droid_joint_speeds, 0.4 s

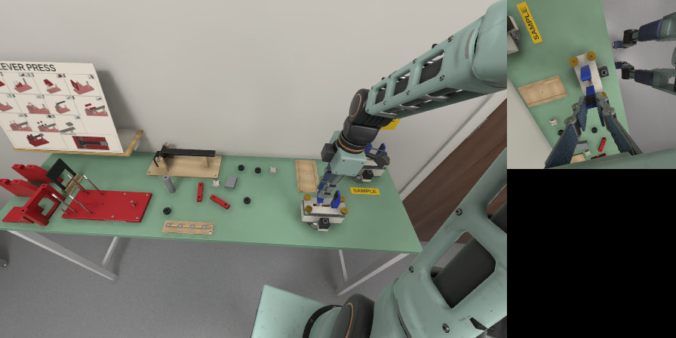R joints 16 15 24 124 -1 43 -93, 400 60 183, -3 9 -100, -98 -20 1, 19. Torso joints 430. Base. Camera -8 157 712, 61 18 -77, 29 -96 0

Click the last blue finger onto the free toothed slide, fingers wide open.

[-0.01, 0.00, 0.00, -0.02, 0.00, 0.01, 0.01, 0.93, 0.000, 0.000, 0.000, 0.000]
